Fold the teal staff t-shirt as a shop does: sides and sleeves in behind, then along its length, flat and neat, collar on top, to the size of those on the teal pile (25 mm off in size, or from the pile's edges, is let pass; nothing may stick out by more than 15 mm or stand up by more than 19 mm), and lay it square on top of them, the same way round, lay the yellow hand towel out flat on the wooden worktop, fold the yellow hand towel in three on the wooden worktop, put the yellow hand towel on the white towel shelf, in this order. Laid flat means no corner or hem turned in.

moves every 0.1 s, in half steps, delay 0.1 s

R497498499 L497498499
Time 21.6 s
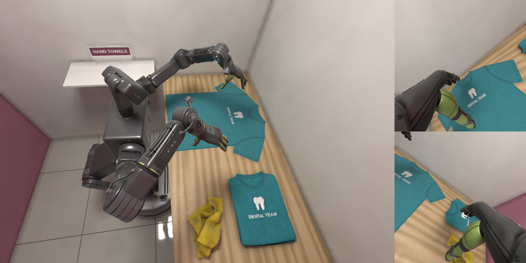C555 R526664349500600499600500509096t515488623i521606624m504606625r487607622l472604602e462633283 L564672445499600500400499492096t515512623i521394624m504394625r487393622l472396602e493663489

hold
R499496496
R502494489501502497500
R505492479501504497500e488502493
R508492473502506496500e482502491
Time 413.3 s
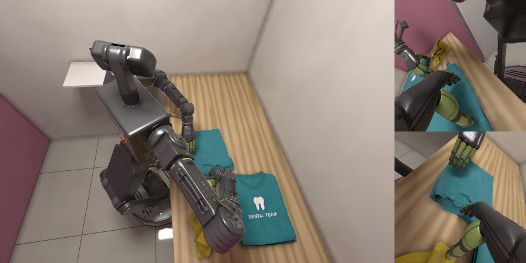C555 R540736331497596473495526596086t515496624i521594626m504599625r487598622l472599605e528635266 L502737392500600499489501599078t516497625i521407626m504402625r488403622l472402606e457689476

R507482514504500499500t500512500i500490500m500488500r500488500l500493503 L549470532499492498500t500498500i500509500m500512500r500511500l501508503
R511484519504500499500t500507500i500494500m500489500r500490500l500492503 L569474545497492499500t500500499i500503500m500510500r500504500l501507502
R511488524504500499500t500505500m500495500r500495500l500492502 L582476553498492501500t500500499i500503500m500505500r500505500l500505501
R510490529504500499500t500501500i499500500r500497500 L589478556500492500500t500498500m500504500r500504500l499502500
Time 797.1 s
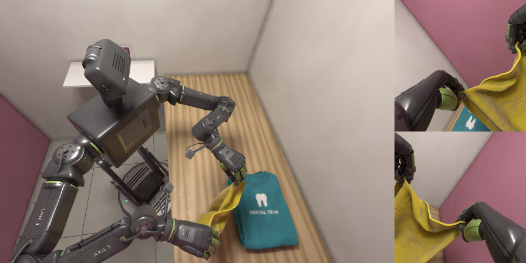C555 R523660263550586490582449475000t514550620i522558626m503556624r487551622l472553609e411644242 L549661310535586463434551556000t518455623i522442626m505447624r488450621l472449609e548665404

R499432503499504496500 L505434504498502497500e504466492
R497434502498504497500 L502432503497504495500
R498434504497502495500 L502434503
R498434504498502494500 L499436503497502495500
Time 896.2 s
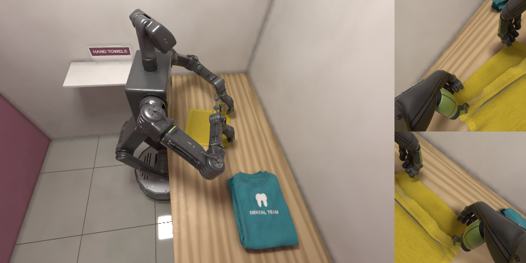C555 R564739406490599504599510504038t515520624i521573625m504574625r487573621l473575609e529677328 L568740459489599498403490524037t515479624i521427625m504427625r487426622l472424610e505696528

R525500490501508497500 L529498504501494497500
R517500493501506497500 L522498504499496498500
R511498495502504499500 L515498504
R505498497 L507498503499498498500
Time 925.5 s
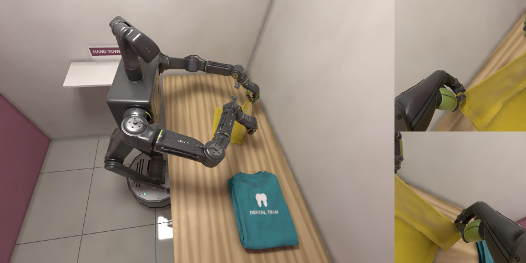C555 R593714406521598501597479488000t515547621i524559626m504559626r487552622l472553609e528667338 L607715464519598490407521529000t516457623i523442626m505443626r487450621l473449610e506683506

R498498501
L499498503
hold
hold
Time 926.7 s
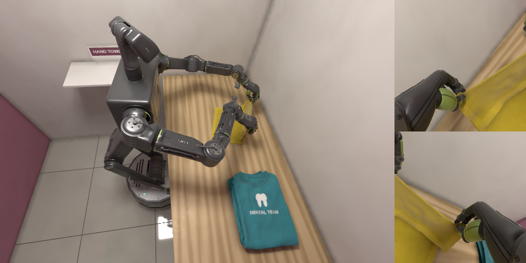C555 R593714406521598500597479488000t515547621i524559626m504559626r487552622l472553609e528667338 L607715464519598490407521529000t516457623i523442626m505443626r487450621l473449610e506683506

hold
hold
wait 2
R494498499 L494498502
R491498501 L488498503
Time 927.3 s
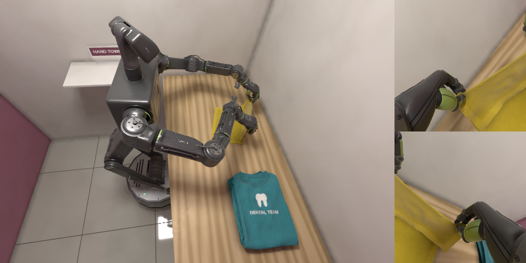C555 R593714407521598500597479488000t515547621i524559626m504559626r487552622l472553609e528667338 L607715465519598490407521529000t516457623i523442626m505443626r487450621l473449610e505683506

R488498503500498500500 L482496505
R483498504 L477496509500498500500
R480500506501498497500 L471498508
R478500507 L468500510500498500500
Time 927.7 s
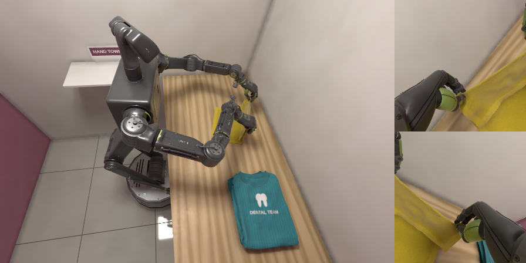C555 R591714408521598501597479489000t515547621i524559626m504559626r487552622l472553609e528668338 L603715466519598490406521528000t516457623i523442626m505443626r487450621l473449610e502684510

R477500506500498500500 L467500508501498497500
R477500506500496500500 L467502508501496497500
R476502504 L468502507
R473502504502498499500 L467502505500498500500
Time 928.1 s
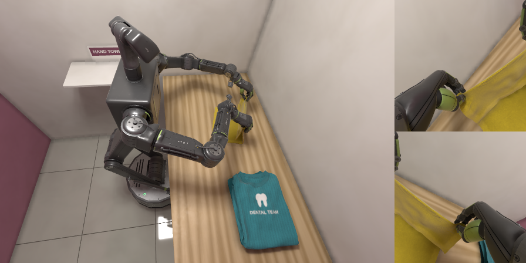C555 R586715410522597501597478491000t515547621i524559626m504559626r487552622l472553609e527669338 L597716468521597491406523526000t516457623i523442626m505443626r487450621l473449610e496685515

R473502504 L467500505500498500500
R472504502499498498500 L466502504500498500500
R471504503499498498500e500500500 L466504504499498498500
R470504501499498498500 L465504502
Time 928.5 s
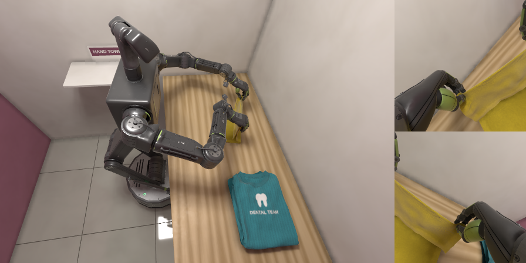C555 R581716411523597501597477492000t515547621i524559626m504559626r487552622l472553609e527670337 L590717470522597491406523525000t516457623i523442626m505443626r487450621l473449610e490686519

R470504501501498497500 L467504501499498498500
R468508500 L467506501
R468508500500498500500 L467506501501498497500
R468506500499498498500 L467506501
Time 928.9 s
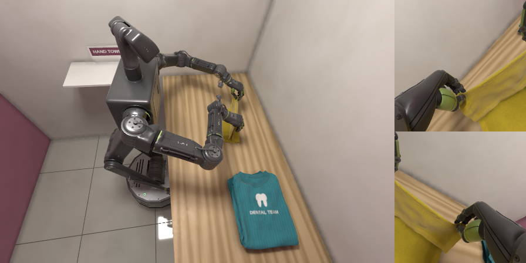C555 R574718412525597502597475493000t515547621i524559626m504559626r487552622l472553609e526672336 L583719471523597490406525523000t516457623i523442626m505443626r487450621l473449610e484686523

R467506501501498497500 L467508501
R467508501 L467508501499498498500
R468508500499498498500 L467506501
R467508501e499504503 L467506501499500498500
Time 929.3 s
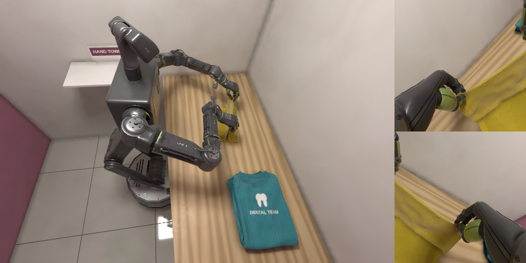C555 R567720412527596502596474495000t515547621i524559626m504559626r487552622l472553609e526674336 L575721471525596490406526522000t516457623i523442626m505443626r487450621l473449610e478686526

R465508502501500497500e499506506 L468508503501500497500
R467508501e498510504 L468510503
R467510501e496514505 L467510501499500498500
R467510501499500498500e497512507 L467510501
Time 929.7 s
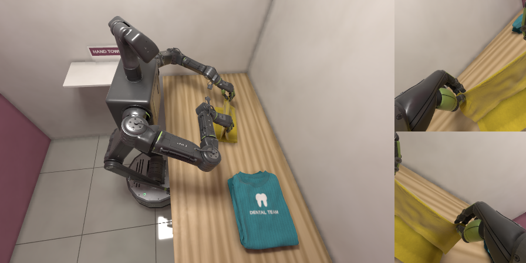C555 R561722413528596502596472495000t515547621i524559626m504559626r487552622l472553609e525676337 L569723472526596490406528522000t516457623i523442626m505443626r487450621l473449610e472685529

R470512501e497510507 L468510503501500497500
R470514501501500497500e497512507 L470512501
R470514501501500497500 L470512501501500497500
R471514500 L471514500
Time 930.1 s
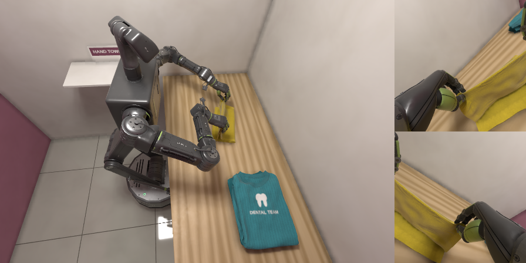C555 R554725414530596502595471495000t515547621i524559626m504559626r487552622l472553609e524679339 L563726473528595490407529522000t516457623i523442626m505443626r487450621l473449610e466684531

R473514499501500497500 L471516500499500498500
R473518499 L471516500
R474518501499500498500 L471518500499500498500
R474518501499500498500 L474518501501500497500
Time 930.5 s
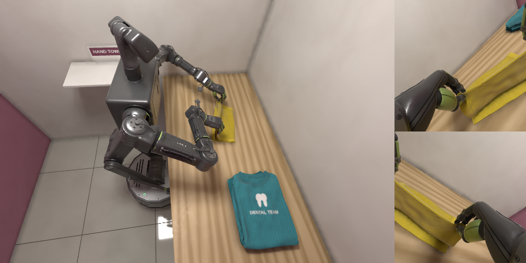C555 R548730414531595502595469494000t515547621i524559626m504559626r487552622l472553609e523683340 L556731473530595489407531521000t516457623i523442626m505443626r487450621l473449610e460683532

R474520501501498497500 L474518501501500497500
R476520500 L474518501
R476520500501500497500 L474520501499500498500
R476520500e495512513 L474520501499500496500
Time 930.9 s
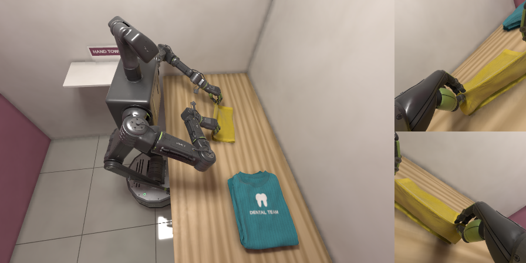C555 R544734415533594502594467495000t515547621i524559626m504559626r487552622l472553609e521687342 L551735474531595489408532521000t516457623i523442626m505443626r487450621l473449610e456683533

R476522500499500496500 L474522501
R477522501 L475522502501500497500
R478522500501500497500 L477522501499500498500
R478522500 L477522499498500497500e482504498
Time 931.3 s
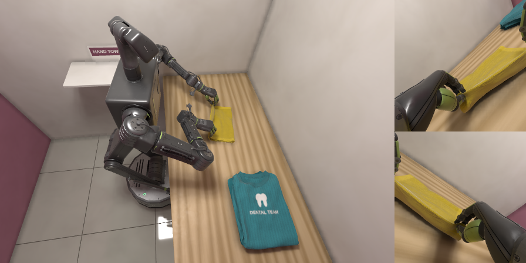C555 R539739416535594502594465495000t515547621i524559626m504559626r487552622l472553609e520690344 L546740475533594489409535521000t516457623i523442626m505443626r487450621l473449610e450685532

R478524500499500498500 L479524497e481508496
R479524502501500497500 L480524499501500497500
R482522502501500497500 L483520500
R486516500 L484518499
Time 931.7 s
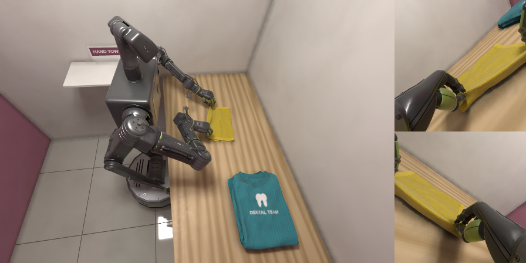C555 R535744416537593502593463495000t515547621i524559626m504559626r487552622l472553609e517694346 L542746475535593488409537521000t516457623i523442626m505443626r487450621l473449610e446687531

R488512501 L489514498
R493510500 L491510497499500498500
hold
hold
